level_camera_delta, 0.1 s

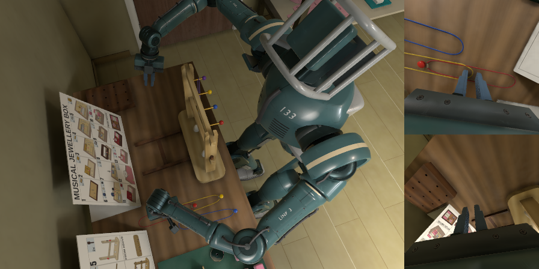R -234 952 706, -17 95 -26, 99 17 -1, 14. L -148 1078 195, 0 100 -1, -95 -1 -32, 18. Base. Camera 1097, -1 90 44, 100 2 0

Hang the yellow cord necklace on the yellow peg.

R500500500 L501510500 B500500500
